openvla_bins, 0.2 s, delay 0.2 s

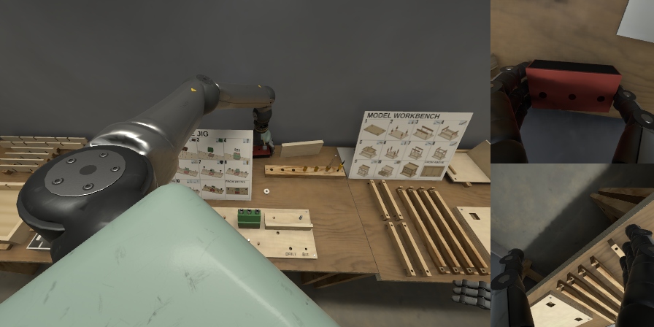R 631 382 476, 0 60 80, -75 -53 40, 126, tips 0 -75 145, 23 74 147, 0 74 147, -23 74 147. L 70 -64 938, 1 59 81, -100 7 -4, 99, tips 0 59 146, 23 -57 147, 0 -57 147, -23 -58 147. Base. Head 42 53. Camera 734, 0 -61 -80

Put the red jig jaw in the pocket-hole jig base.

128 128 128 128 128 128 255 128 128 128 128 128 128 128 128 128 128 128 128 130 122 113 128 128 128 169 128 128 128 128 128 128 128 128 128 128 128 128 128 128 128 128 128
